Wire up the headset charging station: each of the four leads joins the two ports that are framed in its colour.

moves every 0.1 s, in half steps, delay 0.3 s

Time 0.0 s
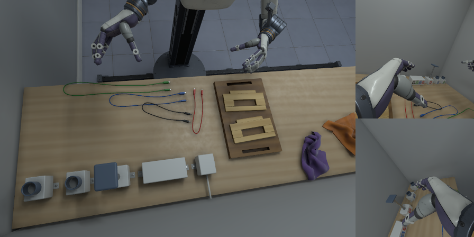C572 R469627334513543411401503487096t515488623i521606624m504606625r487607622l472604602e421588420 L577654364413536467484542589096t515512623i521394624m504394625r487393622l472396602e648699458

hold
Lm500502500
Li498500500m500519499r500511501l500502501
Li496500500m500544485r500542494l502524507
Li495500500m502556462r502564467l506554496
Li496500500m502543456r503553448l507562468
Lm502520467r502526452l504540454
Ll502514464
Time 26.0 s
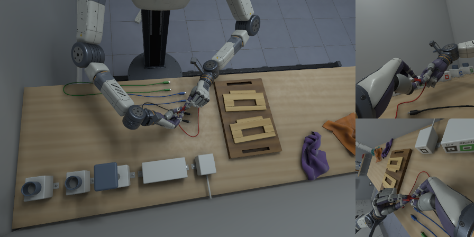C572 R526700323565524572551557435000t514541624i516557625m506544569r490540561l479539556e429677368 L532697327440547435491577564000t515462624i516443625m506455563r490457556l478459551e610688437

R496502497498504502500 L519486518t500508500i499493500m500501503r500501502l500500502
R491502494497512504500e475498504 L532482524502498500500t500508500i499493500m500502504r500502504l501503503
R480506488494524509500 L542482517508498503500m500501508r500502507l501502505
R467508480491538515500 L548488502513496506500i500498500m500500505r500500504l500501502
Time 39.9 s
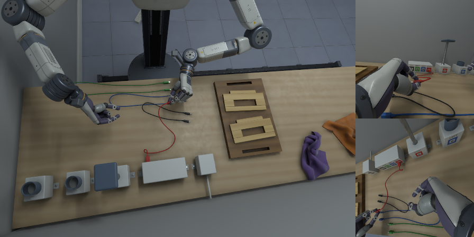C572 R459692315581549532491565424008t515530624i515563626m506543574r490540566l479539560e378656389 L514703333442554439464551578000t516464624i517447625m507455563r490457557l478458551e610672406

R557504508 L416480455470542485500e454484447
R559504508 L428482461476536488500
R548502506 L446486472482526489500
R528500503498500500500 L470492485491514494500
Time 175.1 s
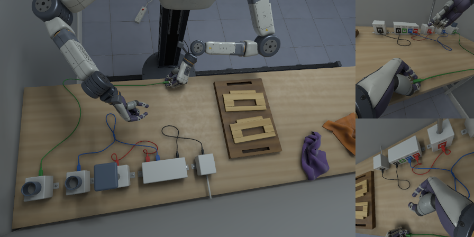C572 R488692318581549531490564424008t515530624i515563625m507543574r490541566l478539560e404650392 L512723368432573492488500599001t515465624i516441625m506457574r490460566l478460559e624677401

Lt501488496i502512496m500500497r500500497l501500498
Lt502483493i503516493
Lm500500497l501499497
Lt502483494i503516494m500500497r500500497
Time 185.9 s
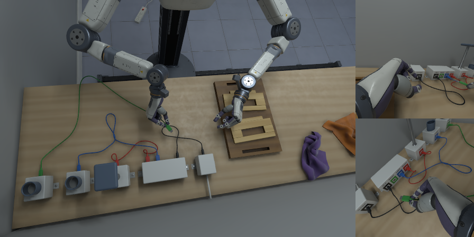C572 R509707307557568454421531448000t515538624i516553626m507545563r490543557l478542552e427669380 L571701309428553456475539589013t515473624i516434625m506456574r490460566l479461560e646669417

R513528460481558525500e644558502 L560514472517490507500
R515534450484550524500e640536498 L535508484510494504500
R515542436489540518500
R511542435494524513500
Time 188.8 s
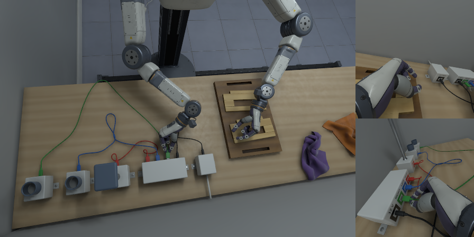C572 R513719281503564423400501497000t514538624i516553626m507545563r490543557l478542552e477679372 L592705300428556458462519591012t515473624i516434625m506456574r490460566l479461560e649658412

R508498477
R510500477
R510498475
L503504496
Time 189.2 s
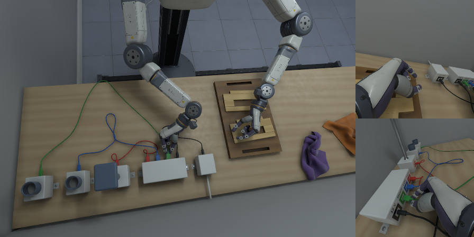C572 R514719280503564423400501497000t514539624i516553626m507545563r490543557l478542552e479678372 L592705300428556458462519591012t515473624i516434625m506456574r490460566l479461560e649658412

hold
R512498480 L503504494502500500500
hold
hold
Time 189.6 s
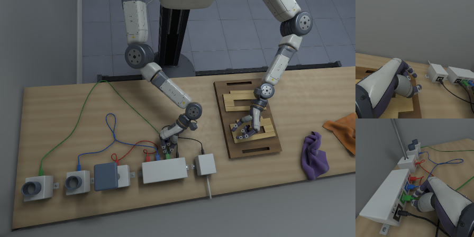C572 R514719279502564424400501498000t513541623i516556627m507545563r490543557l478542552e480678372 L591705300428556458462519591012t515473624i516434625m506456574r490460566l479461560e649658412

hold
R508498487
R505498493
R500500498
R500500502
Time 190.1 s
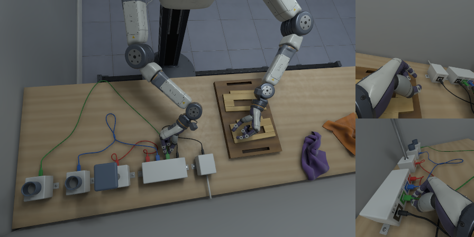C572 R514719279502565424400501498000t513542623i516556627m507545563r490543557l478542552e480678372 L592705300428556458462518591012t515473624i516434625m506456574r490460566l479461560e649657412

R499498506
R499498506
R501498506
L500500502
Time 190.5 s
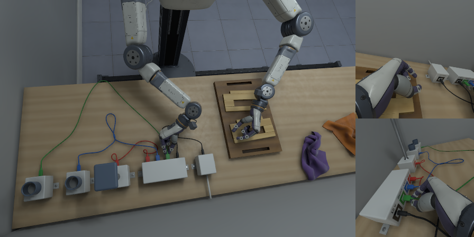C572 R514719280503564423400501497000t514541624i516555626m507545563r490543557l478542552e478679372 L592705300428556459462518591012t515473624i516434625m506456574r490460566l479461560e649657412

hold
R501500504
hold
Rt501505498i502491497m500500501 L501492508
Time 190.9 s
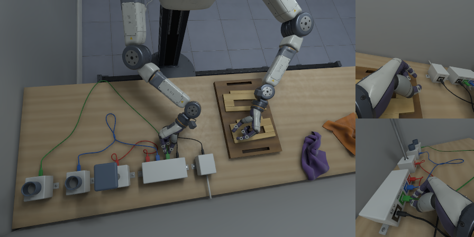C572 R513719280503564423400501497000t515539624i516554626m507545563r490543557l478542552e477679372 L592705300428556459462518591012t515473624i516434625m506456574r490460566l479461560e649657412

R502500502t500498499i500500499m500499505r500500503l501499503 L502482523
Rt500491500i499510499m500499509r500499504l501497505 L505464543e531476534
Rt500488500i498513499m499500508r500498508l500498504 L507446564
R501492508t500489501i499514499l500499503e490496496 L507436574
R499480518i499507500m500500502l500500502 L507436574
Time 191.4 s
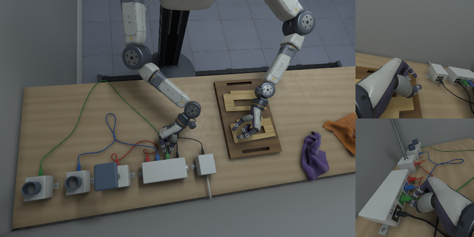C572 R513719280503564423400501497000t515538624i516554626m507544566r490542558l479541553e477679372 L592704302428556459462518591012t515473624i516434625m506456574r490460566l479461560e651656413

R496462538t500498500m500500502r500500502 L505446564
R494442558l500500502 L504460545
R491430576m500500501 L502478527
R488426583l500500502e457526525 L500492512
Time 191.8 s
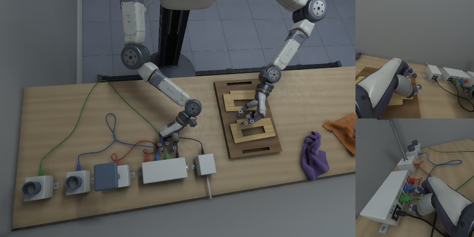C572 R514716282504564423400501496014t515527624i515567625m506544573r490540565l479539557e476679372 L593692315429556458462518590012t515473624i516434625m506456574r490460566l479461560e659648423

R485430587e471540540
R483436586e485550550 L500500500
R485446575e500546549
R489462553e514544547
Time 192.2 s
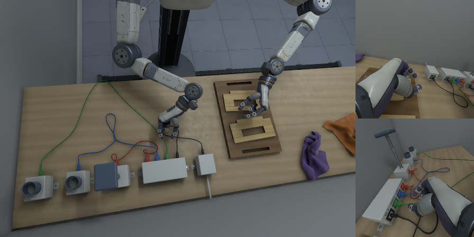C572 R512704297504564423400501496014t515527624i515568625m506544574r490541566l478539559e467682375 L594688320428556458462518591012t515473624i516434625m506456574r490460566l479461560e662643428

R495478532e520532538
hold
hold
hold
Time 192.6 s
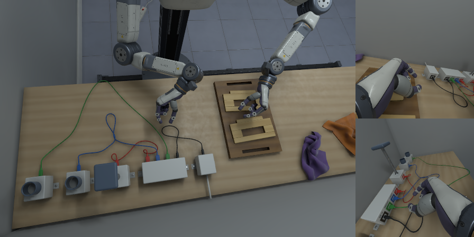C572 R509694310504564423400501496014t515527624i515568625m506544574r490541566l478539560e467692386 L594688320428556459462518591012t515473624i516434625m506456574r490460566l479461560e662643428

hold
R500500500
hold
hold
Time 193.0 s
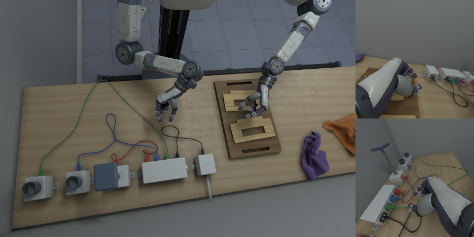C572 R509694310503564423400501497014t515527624i515568625m506544574r490541566l478539560e467693386 L594688320428556459462518591012t515473624i516434625m506456574r490460566l479461560e662643428

hold
hold
hold
hold
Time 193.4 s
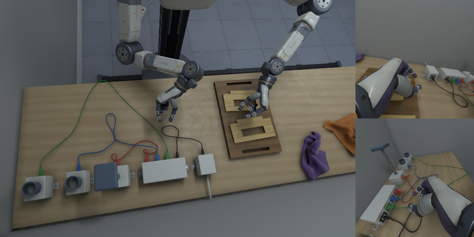C572 R509694310503564423400501496014t515527624i515568625m506544574r490541566l478539560e467693386 L594688320428556459462518591012t515473624i516434625m506456574r490460566l479461560e662643428

hold
hold
hold
hold
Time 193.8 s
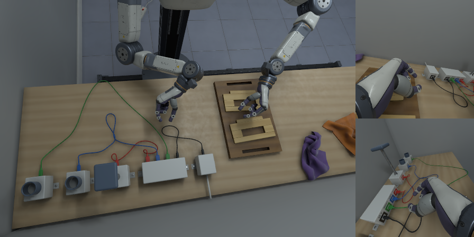C572 R509694310503564423400501497014t515527624i515568625m506544574r490541566l478539560e467693386 L594688320428556459462518591012t515473624i516434625m506456574r490460566l479461560e662643428

done
